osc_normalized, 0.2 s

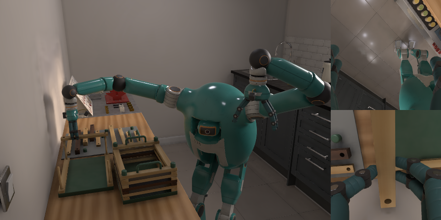R 505 -578 962, 3 5 -100, 69 72 6, 19, tips 0 -18 145, 12 18 147, -12 18 146. L 399 313 1169, 0 0 -100, 0 -100 0, 126, tips 0 75 145, 12 -74 147, -12 -74 147. Base. Camera 1425 591 1552, -80 -52 -31, -54 84 -2

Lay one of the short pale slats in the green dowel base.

[0.002, -0.001, -0.088, 0.000, 0.000, 0.000, 0.93, 0.000, 0.000, 0.000, 0.000, 0.000, 0.000, 0.000, 0.000, 0.000, 0.000, 0.000, 0.000, 0.000, 0.000, 0.000, -1.00, 0.000, 0.000, 0.000, 0.000, 0.000, 0.000, 0.000, 0.000, 0.000, 0.000, 0.000, 0.000]
